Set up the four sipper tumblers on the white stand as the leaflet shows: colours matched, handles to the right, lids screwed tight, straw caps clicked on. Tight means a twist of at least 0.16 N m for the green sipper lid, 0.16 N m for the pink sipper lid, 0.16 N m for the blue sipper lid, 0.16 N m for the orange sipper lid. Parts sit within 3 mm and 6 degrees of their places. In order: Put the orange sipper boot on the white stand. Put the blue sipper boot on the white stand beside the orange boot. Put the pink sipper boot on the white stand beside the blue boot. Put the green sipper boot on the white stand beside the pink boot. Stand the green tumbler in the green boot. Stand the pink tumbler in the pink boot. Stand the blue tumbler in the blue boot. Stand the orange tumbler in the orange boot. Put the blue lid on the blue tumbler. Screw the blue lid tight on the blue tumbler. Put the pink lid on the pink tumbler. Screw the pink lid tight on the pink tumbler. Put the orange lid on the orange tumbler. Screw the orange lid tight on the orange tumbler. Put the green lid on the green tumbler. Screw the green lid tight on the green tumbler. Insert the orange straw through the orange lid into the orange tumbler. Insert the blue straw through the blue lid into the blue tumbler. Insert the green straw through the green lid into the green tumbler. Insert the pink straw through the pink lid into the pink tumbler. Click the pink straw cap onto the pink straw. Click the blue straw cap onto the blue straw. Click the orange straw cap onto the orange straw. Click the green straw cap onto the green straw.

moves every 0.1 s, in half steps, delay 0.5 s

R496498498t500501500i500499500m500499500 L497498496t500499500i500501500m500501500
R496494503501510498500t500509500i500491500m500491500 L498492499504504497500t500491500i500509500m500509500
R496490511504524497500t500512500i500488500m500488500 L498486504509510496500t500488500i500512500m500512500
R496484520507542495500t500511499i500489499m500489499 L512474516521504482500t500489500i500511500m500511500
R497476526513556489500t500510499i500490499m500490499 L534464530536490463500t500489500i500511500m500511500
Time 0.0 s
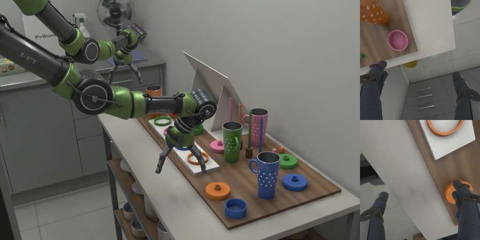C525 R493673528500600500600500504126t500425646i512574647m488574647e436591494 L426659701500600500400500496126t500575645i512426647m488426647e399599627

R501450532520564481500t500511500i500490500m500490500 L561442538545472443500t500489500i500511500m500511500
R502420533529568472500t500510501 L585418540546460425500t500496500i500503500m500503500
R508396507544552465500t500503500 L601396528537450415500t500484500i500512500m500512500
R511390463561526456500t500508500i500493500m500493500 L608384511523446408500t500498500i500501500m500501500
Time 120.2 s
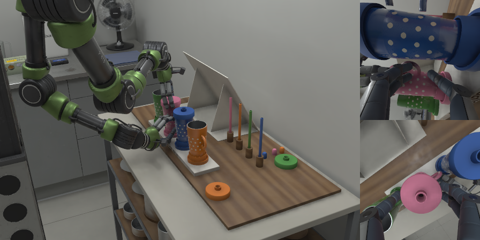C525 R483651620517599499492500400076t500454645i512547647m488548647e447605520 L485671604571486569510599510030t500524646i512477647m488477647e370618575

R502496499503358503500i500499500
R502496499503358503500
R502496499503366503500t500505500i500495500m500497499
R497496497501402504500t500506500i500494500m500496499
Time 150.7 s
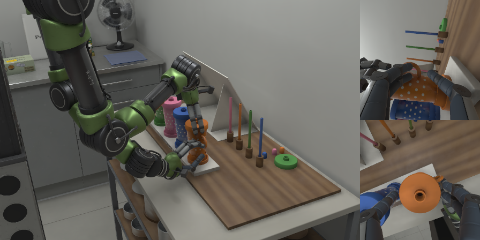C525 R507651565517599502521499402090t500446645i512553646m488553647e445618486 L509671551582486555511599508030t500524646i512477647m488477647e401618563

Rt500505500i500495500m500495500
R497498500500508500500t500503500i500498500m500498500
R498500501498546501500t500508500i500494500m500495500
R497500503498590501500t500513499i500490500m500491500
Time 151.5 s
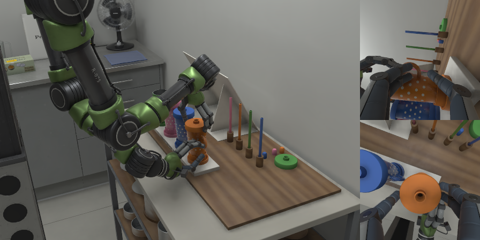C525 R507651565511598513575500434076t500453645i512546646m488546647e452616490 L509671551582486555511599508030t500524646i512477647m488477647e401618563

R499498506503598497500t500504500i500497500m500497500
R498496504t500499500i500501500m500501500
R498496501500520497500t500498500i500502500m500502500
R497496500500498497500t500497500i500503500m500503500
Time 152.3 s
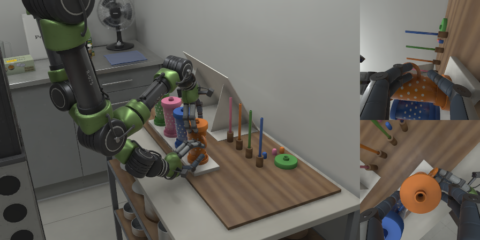C525 R508651566515599494465500406076t500454645i512546647m488546647e443618486 L509671551582486555511599508030t500524646i512477647m488477647e401618563

R500498500503358500500
R500496500503364500500t500505500i500496500m500496500
R498498501503402500500t500506500i500495500
R497498500501446502500t500506500i500495500m500495500
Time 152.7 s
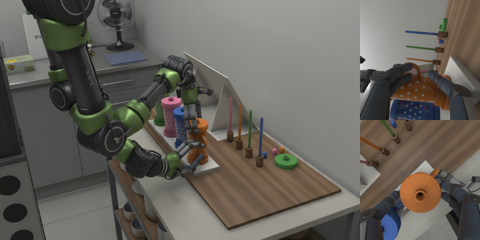C525 R507651566517599496483499401085t500449645i512551647m488551647e443618485 L509671551582486555511599508030t500524646i512477647m488477647e401618563

R496500498t500506500i500495500m500495500
Rt500506500i500495500m500495500
Rt500501500i500495500m500495500
Rt500504500i500497500m500498500
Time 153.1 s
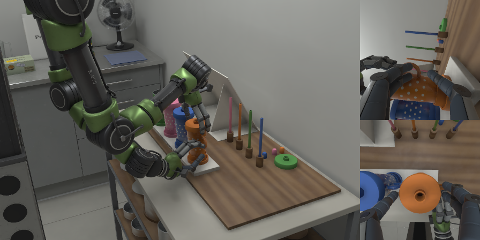C525 R507651565515598510558499419088t500447645i512552647m488552647e449617488 L509671551582486555511599508030t500524646i512477647m488477647e401618563

Rt500509500i500494500m500494500
R498500501500506500500t500515499i500491500m500490500
R498500501500536500500t500515499i500490500
R497500500500570500500t500515498i500488499m500488499
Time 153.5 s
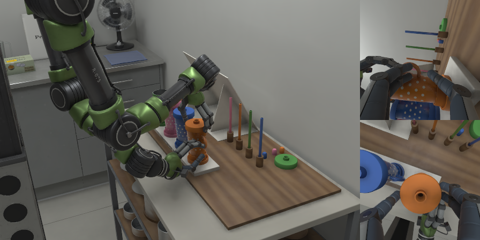C525 R507651566511598513576500435076t500454645i512547647m488547647e452616490 L509671551582486555511599508030t500524646i512477647m488477647e401618563

R496500501500598500500
R496500501500608500500t500514499
R497498503500604500500
R497498503502590499500
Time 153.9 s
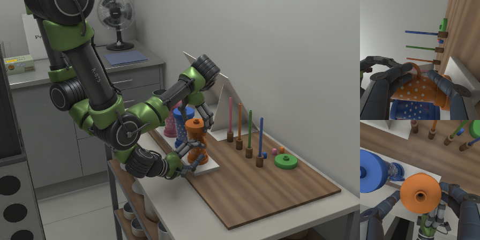C525 R507652566511598513575500434074t500455645i512546647m488546647e452616490 L509671551582486555511599508030t500524646i512477647m488477647e401618563

R497498503502562499500
hold
hold
hold
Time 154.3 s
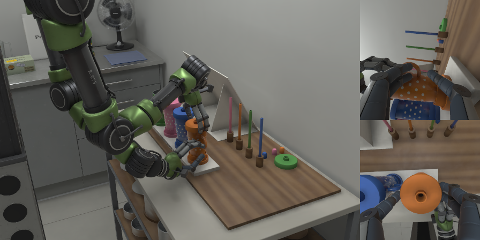C525 R507652566516599506537500407073t500455645i512546646m488546647e447618486 L509671551582486555511599508030t500524646i512477647m488477647e401618563

Li500501500
hold
R497498500500498500500
R497496500500492500500
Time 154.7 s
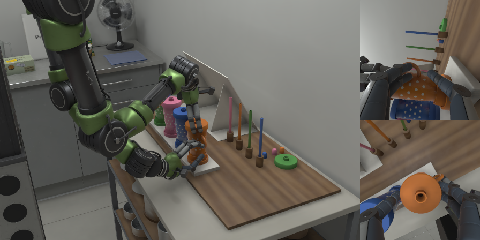C525 R508652566517599500498500400074t500455645i512546646m488546647e443618485 L509671551582486555511599508030t500524646i512476647m488477647e401618563

R497496500500490500500
R497494500
R496496498 L490498498
R496498498 L477498491
R496500498t500507500i500494500m500494500 L449494482
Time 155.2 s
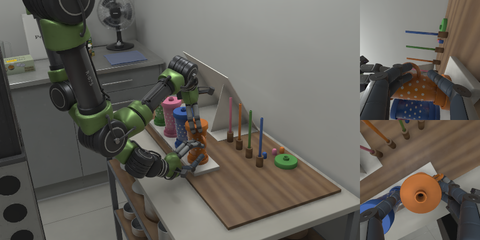C525 R507652566517599500497500400074t500455645i512546646m488546647e443618485 L509671551582486555512599508030t500524646i512477647m488477647e401618563

Rt500499500i500499500m500499500 L417488475
Rt500499500i500502500m500502500 L400466489
R497496500t500498500i500503500m500503500 L401436522
Rt500497500i500504500m500504500 L414410556500500500500
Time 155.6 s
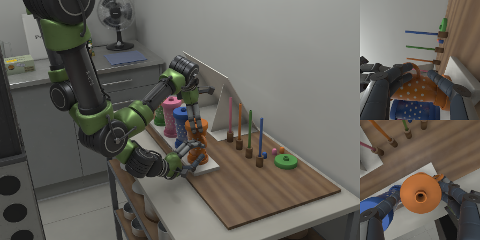C525 R507651566517599500501500400074t500455645i512546646m488546647e443618485 L509671551582486555511599508029t500524646i512477647m488477647e401618563

Rt500491500i500507500m500507500 L426396584501502502500
R498490501m500505500 L438394598
R498474501t500495500i500503500 L446396607501500502500
R517450499500502500500t500499500i500501500 L449398612
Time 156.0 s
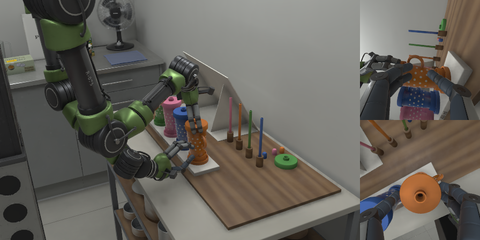C525 R507652565517599500501500400077t500453645i512547646m488547647e443618485 L498669548582487555511599508029t500524646i512477647m488477647e394620567

R550428495500508500500 L450402616500496500500
R592422492500514500500t500499500i500502500m500502500 L451406620502494499500
R626430490500518500500 L451412623502490499500
R646442489500520500500 L454418626502488499500
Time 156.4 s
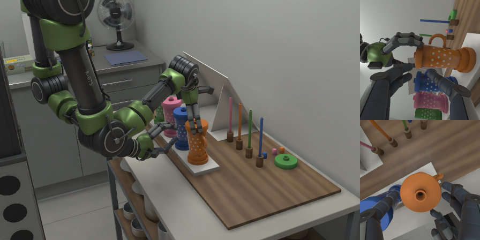C525 R507651566517599500501500400090t500446645i512553647m488553647e443618485 L486654559583488554509599507029t500524646i512477647m488477647e376619583

R656452488499522498500 L454426626500484497500
R660458487499524498500 L456432629502484496500
R662462486499524498500 L456438632502482496500
R662466486500524497500 L460450631503482495500
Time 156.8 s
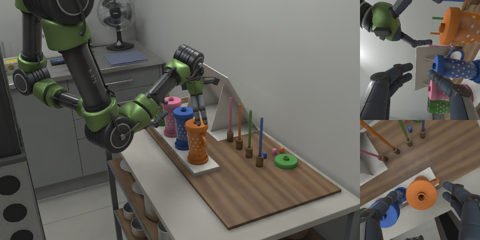C525 R514641565517599500498500400092t500445645i512554647m488554647e449617489 L477638578583489555508599507029t500524646i512477647m488477647e358613591

R663468487500524497500 L465466627502484496500
R662474489500522497500 L474486607502488496500
R657480490502520499500 L482502579
R632492490502516499500 L490510547
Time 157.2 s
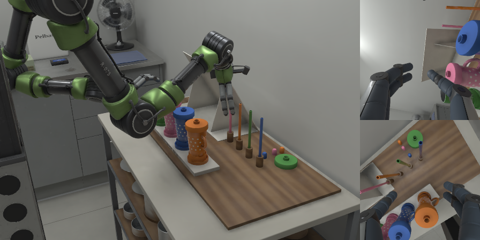C525 R539633564516599497486500401094t500444645i512555647m488555647e465610498 L470626600578489561508599507029t500524646i512477647m488477647e341607584

R597502492500512497500 L493510524
R556508495
R524506498
hold
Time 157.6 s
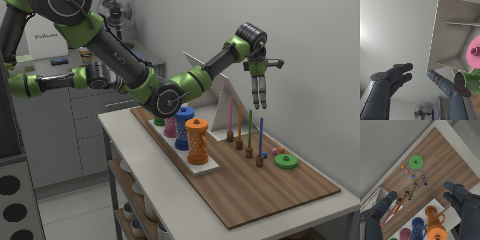C525 R567628562516599495472499404094t500444645i512555647m488555647e483598504 L465619621573487568509599509029t500524646i512477647m488477647e339606561

hold
hold
hold
hold
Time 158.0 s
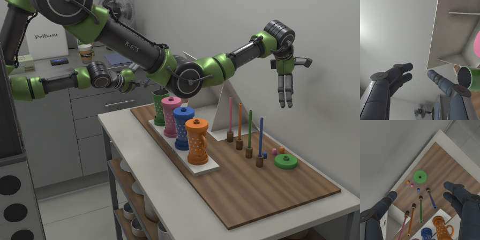C525 R586628561515599493465499406094t500444645i512555647m488555647e496586507 L464621627572486568510599509029t500524646i512477647m488477647e342606554

hold
L497498497
L499498496
hold
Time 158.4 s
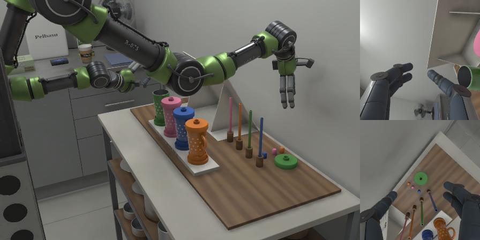C525 R587628561516598493464500407094t500444645i512555647m488555647e496586507 L463621627572486568510599509029t500524646i512477647m488477647e342606554

hold
L499500498
hold
hold
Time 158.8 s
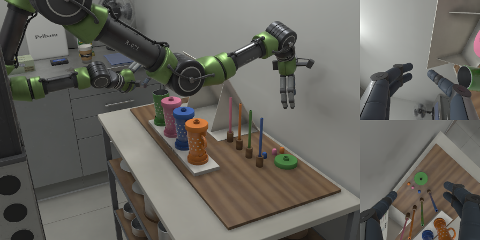C525 R587628561516598493464500407094t500444645i512555647m488555647e496586507 L464621627572486569510599509029t500524646i512477647m488477647e342606554

hold
R497504497 L497504500
R497514497e503514500 L497514500e503518503
R499528498e503528500 L499528498e503532503
R497540500e503542500 L499542498e501548504
R497552500e501548502 L499552498e503552503
R497562500e500552500 L499564498e503554503
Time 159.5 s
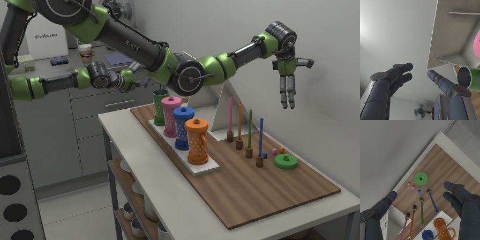C525 R587628561516598493464500407094t500444645i512555647m488555647e496586507 L464621627572486569510599509029t500524646i512477647m488477647e342606554

R499562498e500552500 L497562500e503554503
R499556498e503552500 L497558497e501554502
R497552497e503552500 L496552498e501556502
R497552497e503552500 L497552497e501556502
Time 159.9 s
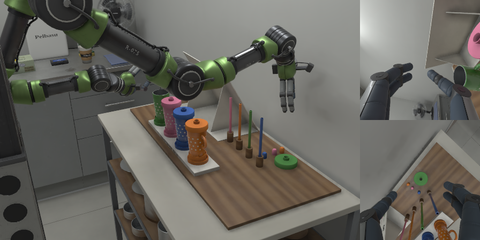C525 R587632561516598493464500407094t500444645i512555647m488555647e496590507 L464625627571486569510599509029t500524646i512477647m488477647e342610554

R497552500e503552500 L499554498e503556503
R497550500e503552500 L499552498e503556503
R497552500e503552500 L499552498e503556503
R499552498e503552500 L497552500e501556502
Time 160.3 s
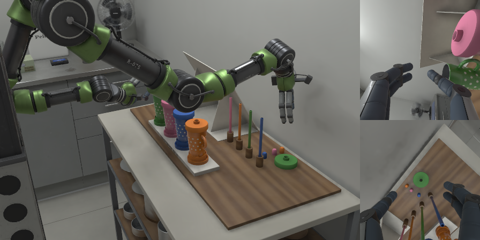C525 R587643561516598493464500407094t500444645i512555647m488555647e496599507 L464636627571486569510599509029t500524646i512477647m488477647e342619554

R499554498e503552500 L497554500e501556502
R499552498e503552500 L497554500e501556502
R499552498e503552500 L499552498e503556503
R497552497e502552499 L499552498e503556503
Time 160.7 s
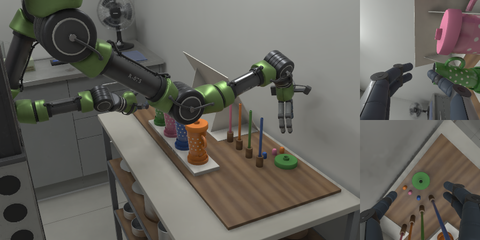C525 R587652561516598493464500407094t500444645i512555647m488555647e496608507 L464645627572486569510599509029t500524646i512477647m488477647e342628554

R497552497e500552500 L499552498e503556503
R496550498e501552502 L499550498e503556503
R497550500e501552502 L499550498e501556502
R497548500e503552500 L499548498e501556502
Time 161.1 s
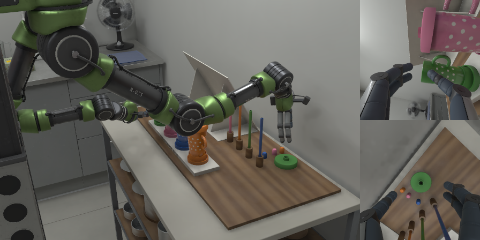C525 R587661561516598493464500407094t500444645i512555647m488555647e496617507 L464654627571486569510599509029t500524646i512477647m488477647e342637554

R499542498e504550502 L497544500e501556502
R499532498e504542502 L497534500e501546502
R499518498 L497520500e501530502
hold
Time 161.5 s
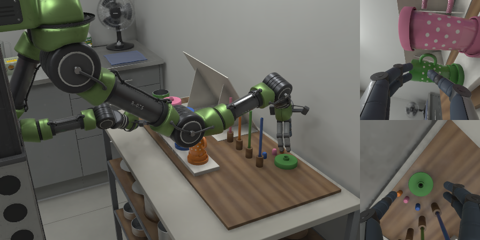C525 R587670561516598493464500407094t500444645i512555647m488555647e496626507 L464663627571486569510599509029t500524646i512477647m488477647e342646554

hold
hold
R499510498
R499520498t500505500i500496500m500496500 L499500498
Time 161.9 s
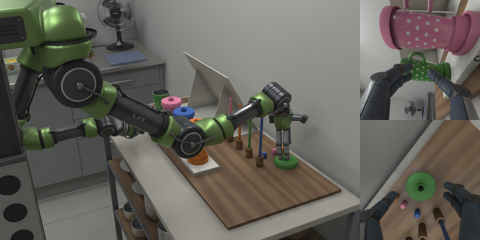C525 R587677561516598493465500407094t500444645i512555647m488555647e496634507 L464670627571486569510599509029t500524646i512477647m488477647e342655554

R499536498t500506500i500495500m500495500
R499546498i500495500m500495500
R499544498t500506500i500495500m500495500
R499534498t500506500i500495500m500495500
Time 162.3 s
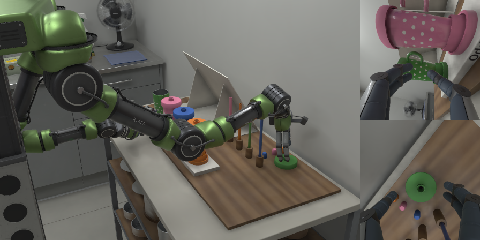C525 R587678561516598493464500407094t500444645i512555647m488555647e496636507 L464671627571486569510599509029t500524646i512477647m488477647e342657554

R499520498t500505500i500495500m500495500
R499510498t500505500i500495500m500495500
Rt500501500i500499500m500499500
Rt500506500i500496500m500496500
